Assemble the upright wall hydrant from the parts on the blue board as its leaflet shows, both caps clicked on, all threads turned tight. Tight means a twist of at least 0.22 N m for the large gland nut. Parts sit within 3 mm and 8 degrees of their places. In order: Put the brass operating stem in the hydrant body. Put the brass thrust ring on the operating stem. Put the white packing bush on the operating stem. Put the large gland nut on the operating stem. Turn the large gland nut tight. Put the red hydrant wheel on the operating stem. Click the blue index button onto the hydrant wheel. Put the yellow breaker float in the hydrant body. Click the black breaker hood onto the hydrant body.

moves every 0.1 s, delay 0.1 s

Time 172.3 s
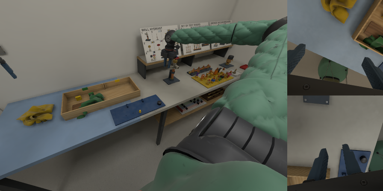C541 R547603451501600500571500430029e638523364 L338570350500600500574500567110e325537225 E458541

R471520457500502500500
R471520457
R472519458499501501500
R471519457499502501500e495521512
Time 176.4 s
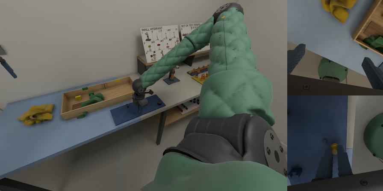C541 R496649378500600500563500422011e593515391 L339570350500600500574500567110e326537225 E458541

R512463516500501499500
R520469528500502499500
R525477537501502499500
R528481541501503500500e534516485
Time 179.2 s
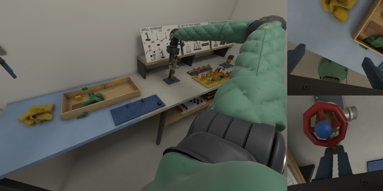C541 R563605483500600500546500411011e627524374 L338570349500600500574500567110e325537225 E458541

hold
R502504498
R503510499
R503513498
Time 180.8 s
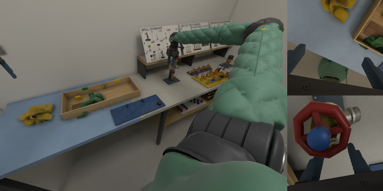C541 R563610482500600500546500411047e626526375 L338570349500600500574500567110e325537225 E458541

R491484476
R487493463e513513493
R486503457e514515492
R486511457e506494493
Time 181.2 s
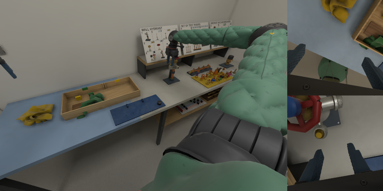C541 R558606472500600501546500411047e633530371 L338570349500600500574500567110e325537225 E458541

R487516457e502484494
R486517455e503488494
R485521453e502493496
R485521453e500494498
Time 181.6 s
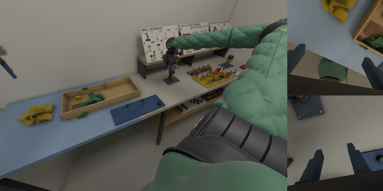C541 R552615454501600501545500411047e637525366 L338570350500600500574500567110e325537225 E458541

R485521454499499501500
R485521454
R484522454
R484521454500500500500
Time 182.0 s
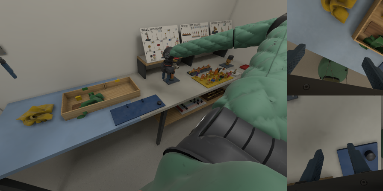C541 R546625435500600500546500411047e638519363 L338570350500600500574500567110e325537225 E458541

R484521453
R484520455
R485521455
R486521457
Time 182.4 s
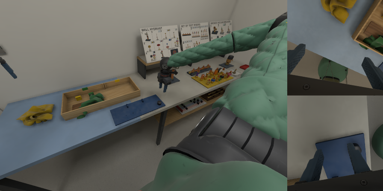C541 R539634416500600500546500411047e637518363 L338570350500600500574500567110e325537226 E458541

R488518462
R490512471e499519508
R494506482
R498502491
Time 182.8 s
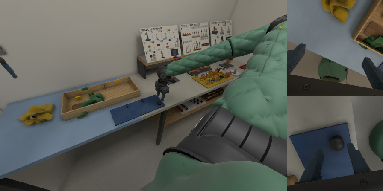C541 R534642402500600500546500411047e637522365 L338570350500600500574500567110e325537226 E458541

hold
hold
R500498499
R500502499
R500509500
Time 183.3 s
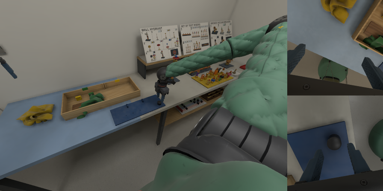C541 R533642401500600500546500411047e637522365 L338570350500600500574500567110e325537226 E458541

R500516500
R500518500
R500517499
R500514499
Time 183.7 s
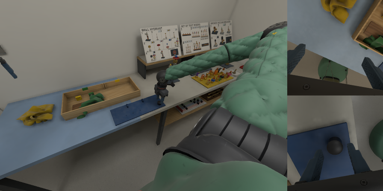C541 R533649401500600500546500411047e637529367 L338570350500600500574500567110e325537226 E458541

R500510498
hold
hold
hold
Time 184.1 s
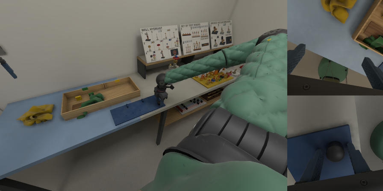C541 R533654401500600500546500411047e637534368 L338570350500600500574500567110e325537225 E458541

hold
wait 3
R501498498500500500460
R501498498500500500460
R500498499500500500460
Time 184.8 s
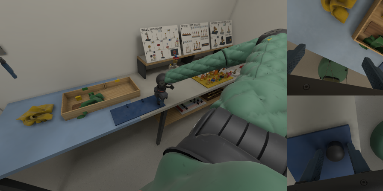C541 R533654401500600500546500411046e637534368 L338570350500600500574500567110e325537226 E458541

R500498499500500500490
R501493499501500500490
R501481499501500500490
R501470502
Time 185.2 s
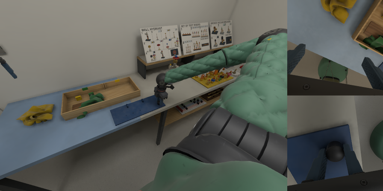C541 R533653401500600500546500411032e637533368 L338570350500600500574500567110e325537225 E458541

R504462510
R509461522
R514467533
R516472540
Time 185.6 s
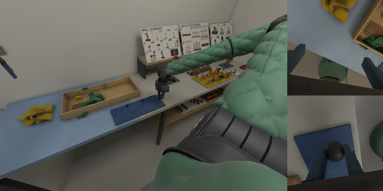C541 R535639406500600500546500411032e637520364 L338570350500600500574500567110e325537226 E458541

R517474543
R517475543e499506503
R517474543e498508505
R516473541
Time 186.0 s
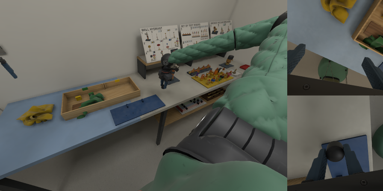C541 R542628425500600500546500411032e637516362 L338570350500600500574500567110e325537226 E458541

R516472542
R517474543
R517475543
R517474543e494522514
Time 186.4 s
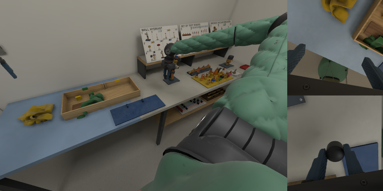C541 R549617444500600500546500411032e638518363 L338570350500600500574500567110e325537225 E458541

R517473542e492521515
R517475540e489519517
R516478539e485512518
R515484538e479502520
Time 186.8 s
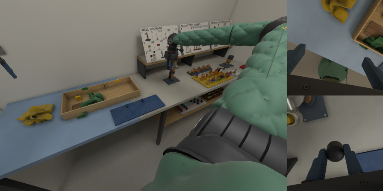C541 R556607463500600500546500411032e636524367 L338570350500600500574500567110e325537225 E458541

R514492535e475494520
R512498530e473488519
R509500523
R507499515
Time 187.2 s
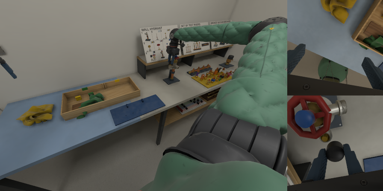C541 R562604479500600499546500411032e629524372 L338570350500600500574500567110e325537225 E458541

R504498505
hold
hold
hold
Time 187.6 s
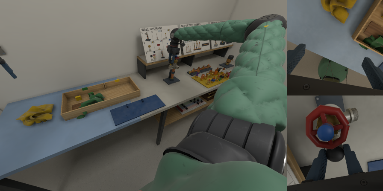C541 R564604483500600500546500411032e626523374 L338570349500600500574500567110e325537225 E458541

hold
hold
R501497497
hold
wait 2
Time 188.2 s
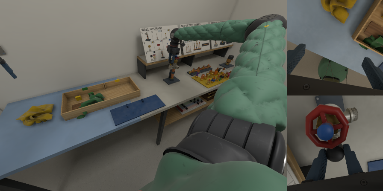C541 R564604483500600500546500411032e626523374 L338570349500600500574500567110e325537225 E458541

R502504497
R502511497
R502513497
R501512497
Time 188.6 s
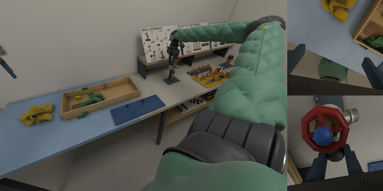C541 R564608483500600500546500411032e626524375 L338570350500600500574500567110e325537225 E458541

R501510497
R501508497
R501505497
hold
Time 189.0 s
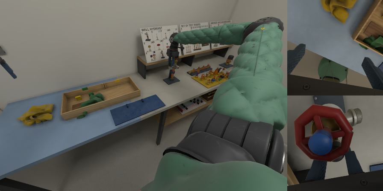C541 R564611483500600500546500411032e626525375 L338570350500600500574500567110e325537225 E458541

hold
hold
R502501496
R502498496
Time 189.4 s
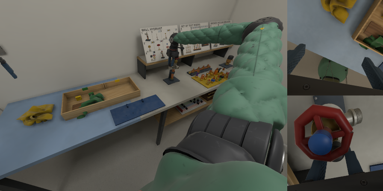C541 R564611484500600501546500411032e626525376 L338570350500600500574500567110e325537226 E458541

R501496496
R501494496
hold
hold
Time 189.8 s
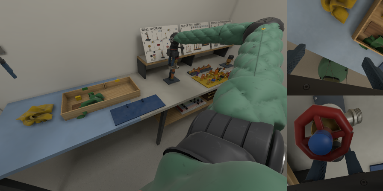C541 R564611483500600500546500411032e626526375 L338570349500600500574500567110e325537225 E458541

R501494496500500500515
hold
hold
hold
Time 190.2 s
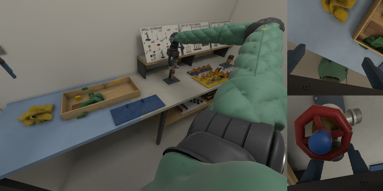C541 R564611483500600501546501411047e627526374 L338569349500600500574500567110e325537224 E458541

R501492497
R501483498
R495479489
R486482474
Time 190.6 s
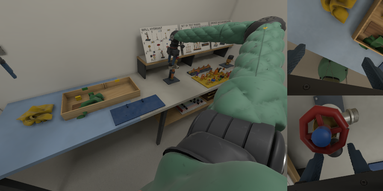C541 R564607482500600500546500411047e627525374 L338570350500600500574500567110e325537225 E458541

R482486464e508505495
R483487461e512512493
R487487462e509504493
R489486463e503482492
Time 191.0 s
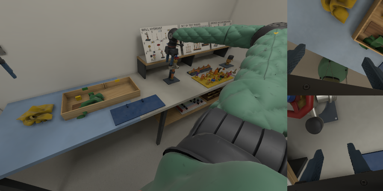C541 R556601469500600501546501411047e634529370 L338569350500600500574500567110e325537225 E458541

R490484463e500471491
R492485468e500479493
R495489477e499492498
R498493487
